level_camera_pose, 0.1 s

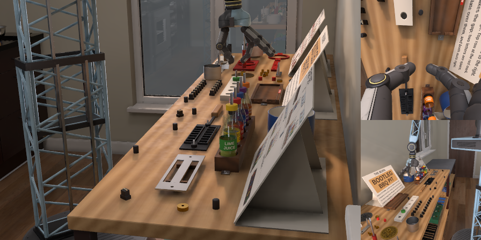R 195 358 1902, 7 100 -2, 97 -7 -25, 21, tips 0 -23 176, 30 124 157, 0 21 178, -30 125 157. Base. Camera 546, -1 30 96, 100 3 0
R549590726507600498597493475021t500500500i500500500m500500500r500500500 B500500500

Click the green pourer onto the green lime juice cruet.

R550593741508600498595492471021
